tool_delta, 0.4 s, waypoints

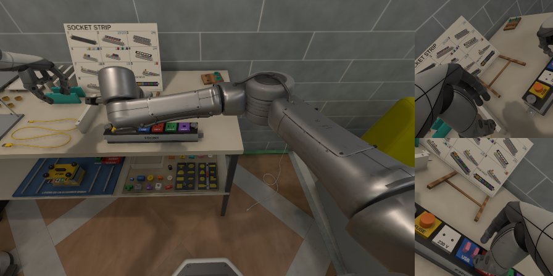R -222 427 463, 0 100 1, -3 -1 100, 12, tips 15 30 134, 16 71 135, 7 47 79, -11 43 71. L -460 317 452, 0 100 0, -32 0 -95, 33, tips 15 -26 134, 26 -76 135, 7 -75 135, -11 -43 71. Base. Camera 1370, 0 75 66, 100 0 0

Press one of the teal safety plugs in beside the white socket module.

R500500483500500501499t500501500i500499500m500500502r500500500 L500500500499501499499t500500500i500500500m500500500r500500499 B500500500
